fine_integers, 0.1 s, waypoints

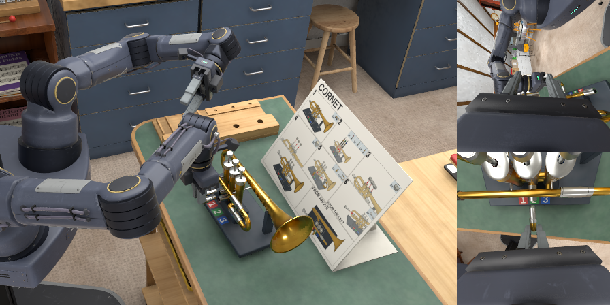R 467 31 103, 4 9 -100, 58 -81 -4, 12. L 414 171 264, -34 -89 -32, 7 31 -95, 53. Base. Camera 542 -982 1130, -1 76 -65, 99 7 7
46723,3088,10262,-29258,-9352,-1051,1150,41438,17072,26397,-3814,-23452,16751,5298,0,0,0

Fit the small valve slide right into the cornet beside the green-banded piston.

47009,3301,8987,-29253,-9314,-1108,25,41419,17024,26402,-3796,-23524,16680,5298,1,4,2
